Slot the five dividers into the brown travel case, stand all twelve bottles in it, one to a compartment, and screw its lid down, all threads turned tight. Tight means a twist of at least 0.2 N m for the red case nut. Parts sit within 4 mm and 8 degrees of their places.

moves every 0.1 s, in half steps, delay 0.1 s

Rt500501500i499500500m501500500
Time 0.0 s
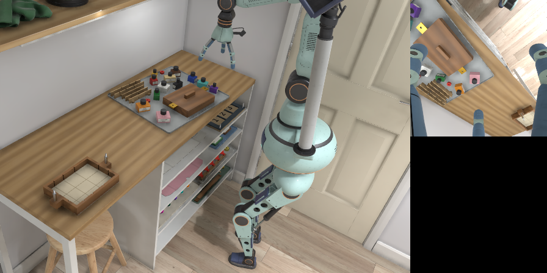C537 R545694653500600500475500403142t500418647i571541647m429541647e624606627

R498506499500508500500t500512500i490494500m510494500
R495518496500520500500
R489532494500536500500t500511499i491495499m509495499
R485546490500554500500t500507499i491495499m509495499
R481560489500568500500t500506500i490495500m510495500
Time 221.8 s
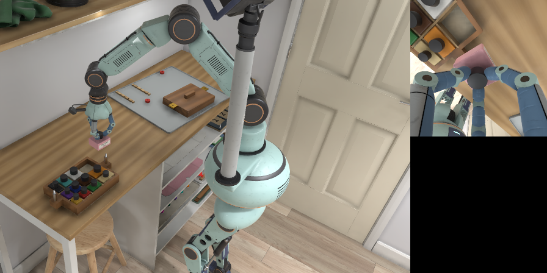C537 R432739553501600500513500599022t500479645i515509645m484509645e502625560

R456532435497486501500
R475554463497492501500
R489556485
R496544499
R501524503
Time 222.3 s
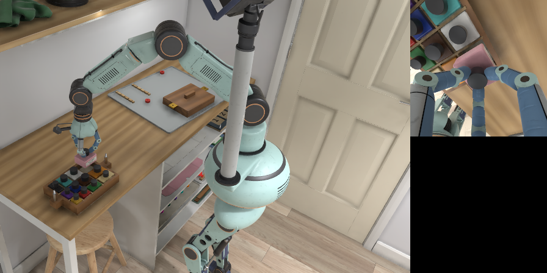C537 R426751543500600499505501600022t500479645i515509645m484509645e494635555

R502508501
hold
R500500500
hold
R502504501
R502508501
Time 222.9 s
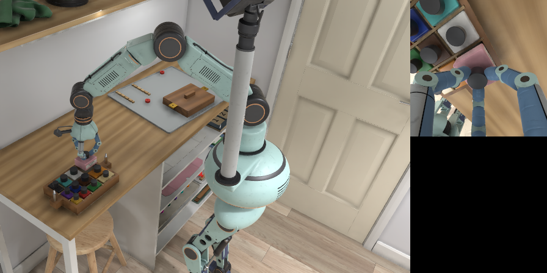C537 R426752543500600499505501600022t500479645i515509645m484509645e494636555

R502510501499500502500
R500510500
R501508498
R500508500
R500510500
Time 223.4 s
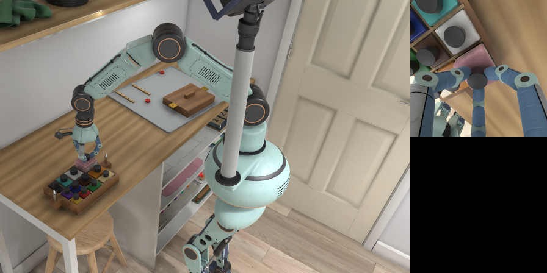C537 R426755543499600498505502600022t500479645i515509645m484509645e493637555

R500510500
R500510500
R500510500
R500510500
R500512500
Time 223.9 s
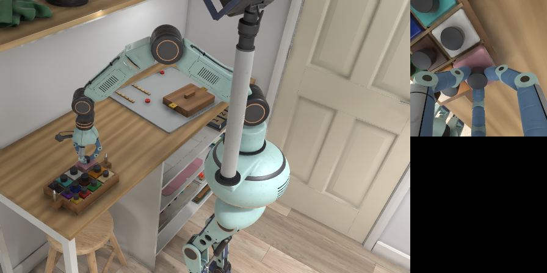C537 R426758543499600498505502600022t500479645i515509645m484509645e492638554

R500512500
R500508500
R500506500
R500508500
R500508500t500509496i489493494m511493494
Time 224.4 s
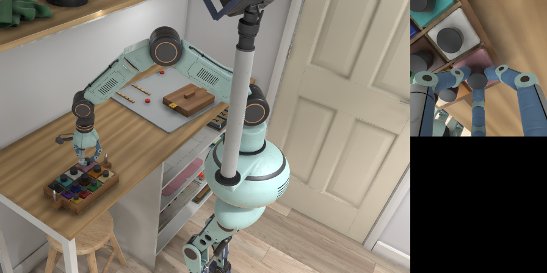C537 R426761543499600498505502600022t500479645i515509645m484509645e491640554

Rt500502499i498499499m502499499
R500502500t500498500i501501500m499501500
Rt500498500i502501500m498501500
hold
hold
hold
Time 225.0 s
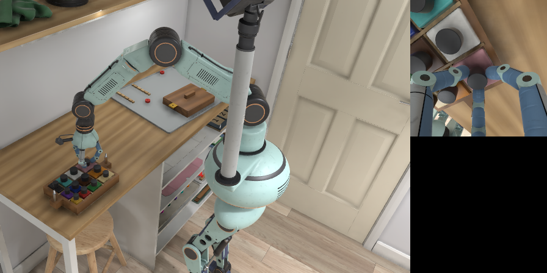C537 R426761543499600498505502600027t500477645i518510645m482510645e491640554

R502478505500502500500
R506456513500506500500t500498500i501501500m499501500
R523446536500516500500
R543452563501526498500i504502501m497502501
R556466585501536498500t500498501i504503501m496502501
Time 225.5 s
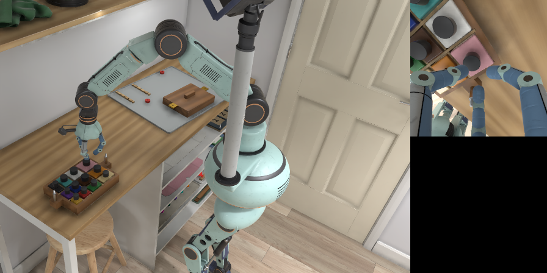C537 R431751550499600499517502599030t500475645i519511645m481511645e497631559

R565482599501544498500t500498501i504503501m496502501
R571494608499548497500t500498501i503502501m497502501
R575498613501550498500
R575500613501550498500t500499501i502501501m498501501
R576500612501548498500
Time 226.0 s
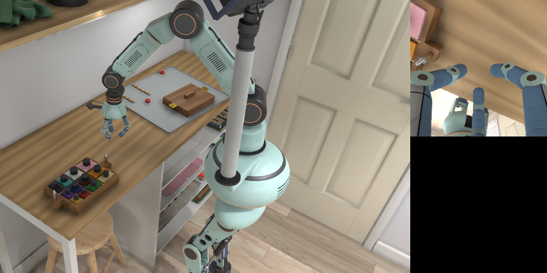C537 R450749580499600498558502581038t500473646i523514646m477514646e508620574

R575500613501550498500
R573500613501550498500
R575500613503550499500
R577500614503550497500
R576500612501548498500
